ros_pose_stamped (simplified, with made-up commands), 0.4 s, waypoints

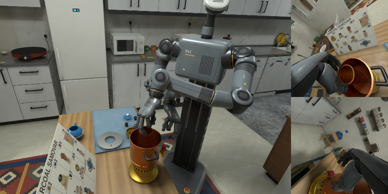R 478 16 212, 38 -15 -91, 51 86 7, 58, tips 17 10 123, 27 85 125, 6 84 124, -13 40 67. L 591 -39 298, -9 16 -98, -98 16 12, 51, tips 17 -12 124, 27 -80 125, 6 -79 125, -13 -40 67. Base. Camera 1148 270 781, -76 -45 -47, -53 85 5
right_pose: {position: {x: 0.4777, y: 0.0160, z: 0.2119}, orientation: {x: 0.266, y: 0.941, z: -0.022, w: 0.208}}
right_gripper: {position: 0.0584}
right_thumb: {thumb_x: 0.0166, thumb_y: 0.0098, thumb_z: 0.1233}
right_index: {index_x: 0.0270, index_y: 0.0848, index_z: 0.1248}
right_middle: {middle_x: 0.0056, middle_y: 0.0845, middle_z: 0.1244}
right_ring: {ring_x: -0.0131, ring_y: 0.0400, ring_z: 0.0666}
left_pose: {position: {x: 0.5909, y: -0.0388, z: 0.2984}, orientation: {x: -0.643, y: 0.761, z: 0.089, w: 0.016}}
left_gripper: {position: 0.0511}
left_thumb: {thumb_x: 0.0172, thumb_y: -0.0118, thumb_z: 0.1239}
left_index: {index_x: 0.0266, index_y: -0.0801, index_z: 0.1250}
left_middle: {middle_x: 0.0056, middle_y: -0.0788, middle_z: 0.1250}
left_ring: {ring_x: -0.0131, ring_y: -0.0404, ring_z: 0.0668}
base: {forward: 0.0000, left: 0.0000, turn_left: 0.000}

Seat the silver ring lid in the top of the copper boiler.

right_pose: {position: {x: 0.4502, y: -0.0720, z: 0.2419}, orientation: {x: 0.210, y: 0.964, z: -0.019, w: 0.163}}
right_gripper: {position: 0.0604}
right_thumb: {thumb_x: 0.0166, thumb_y: 0.0084, thumb_z: 0.1233}
right_index: {index_x: 0.0271, index_y: 0.0856, index_z: 0.1248}
right_middle: {middle_x: 0.0056, middle_y: 0.0855, middle_z: 0.1244}
right_ring: {ring_x: -0.0133, ring_y: 0.0404, ring_z: 0.0658}
left_pose: {position: {x: 0.5877, y: -0.0054, z: 0.2934}, orientation: {x: -0.682, y: 0.724, z: -0.039, w: -0.099}}
left_gripper: {position: 0.0469}
left_thumb: {thumb_x: 0.0172, thumb_y: -0.0197, thumb_z: 0.1229}
left_index: {index_x: 0.0264, index_y: -0.0797, index_z: 0.1240}
left_middle: {middle_x: 0.0056, middle_y: -0.0735, middle_z: 0.1239}
left_ring: {ring_x: -0.0132, ring_y: -0.0404, ring_z: 0.0670}
base: {forward: 0.0001, left: -0.0002, turn_left: 0.000}
